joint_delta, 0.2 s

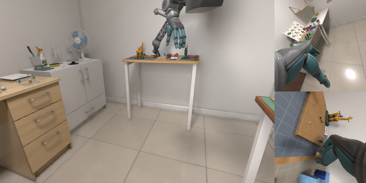R joints 7 76 -64 93 19 -80 91, 215 -648 841, -58 -39 -71, 57 -82 -1, 5, tips 15 32 124, 16 59 126, 7 43 69, -10 40 61. L joints -46 104 7 140 -124 90 -6, 272 409 1017, 7 -4 -100, 27 -96 6, 96, tips 15 12 123, 21 -106 124, 4 -106 125, -13 -107 122. Torso joints 507. Base. Camera 443 1232 1063, 3 -94 -34, -100 -1 -3

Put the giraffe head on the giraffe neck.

R499516503520503496499495t501512497i502489496m500500498r500500498 L498501502500501499501500 B500500500
